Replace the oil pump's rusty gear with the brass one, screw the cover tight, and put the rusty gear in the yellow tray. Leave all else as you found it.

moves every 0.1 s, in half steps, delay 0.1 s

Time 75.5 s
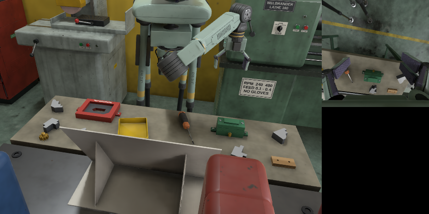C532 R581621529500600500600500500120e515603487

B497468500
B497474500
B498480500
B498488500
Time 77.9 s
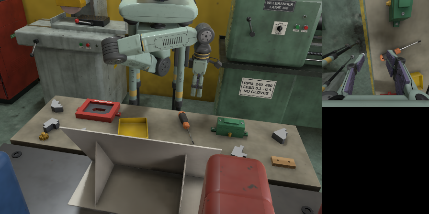C532 R545636504500600500475500403058e457596504

R457530450500606500500e461512521
R457530450499604502500e463510521
R459532450498598501500e469504523
R470538463498572499500e476514512
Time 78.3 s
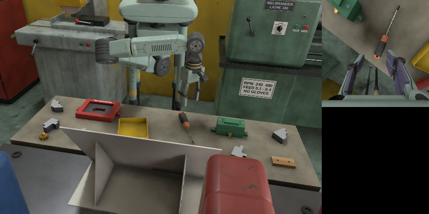C532 R536642493500600501415501447058e449598509

R483542479500542500500e485532494
R494534492500520500500e493532488
R499520498
R500506500
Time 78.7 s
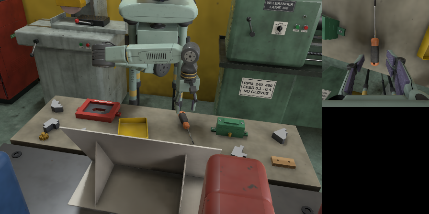C532 R532650488500600500402500482058e445603509

hold
hold
R501518504500500500488
R502536509
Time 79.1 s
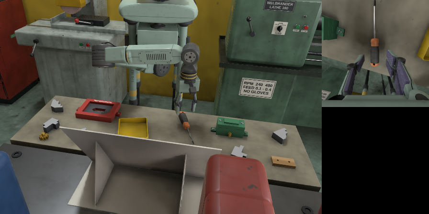C532 R532651488500600500402500482058e445604509

R502546509
R501548504
R499546502
R499536502
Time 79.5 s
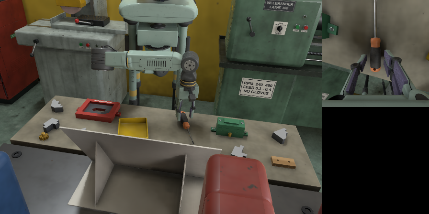C532 R532661489500600500402500482046e444607508

R500520500
hold
R500500500
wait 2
R500504500
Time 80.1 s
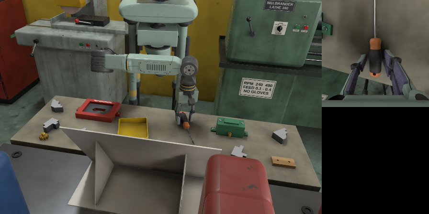C532 R532665489500600500402500482046e443609507

R500508500
R500512500
R500510500
R500510500
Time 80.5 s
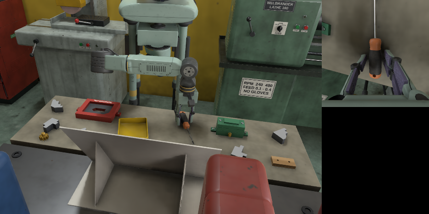C532 R532666489500600500402500482046e443609507

R500510500
R500500500
hold
hold
